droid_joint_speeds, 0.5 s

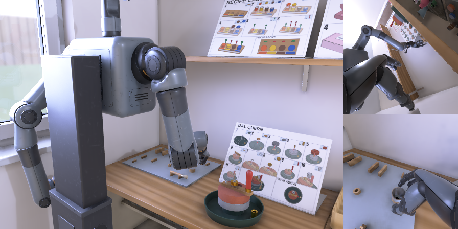R joints 3 13 -39 89 5 -43 51, 508 -12 54, -5 42 -91, 100 1 -5, 35, tips 17 11 123, 27 81 125, 6 44 75, -13 40 67. L joints -53 13 -20 63 -10 104 -91, 91 265 114, 88 34 32, -28 93 -22, 96, tips 17 13 122, 29 -106 123, 6 -107 125, -18 -107 121. Torso joints 851. Base. Camera -547 -792 614, 73 64 -23, 66 -75 0

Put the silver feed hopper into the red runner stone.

[0.00, 0.00, 0.00, 0.00, 0.00, 0.00, 0.00, 0.77, 0.000, 0.013, -0.001, -0.004, -0.023, 0.000, 0.000, 0.000, 0.000, 0.000, 0.000, 0.000, 0.00, 0.00, 0.00, 0.00, 0.00, 0.00, 0.00, 0.00, 0.000, 0.000, 0.000, 0.000, 0.000, 0.000, 0.000, 0.000, 0.000, 0.000, 0.000, 0.000, 0.000, 0.000, 0.000, 0.000]
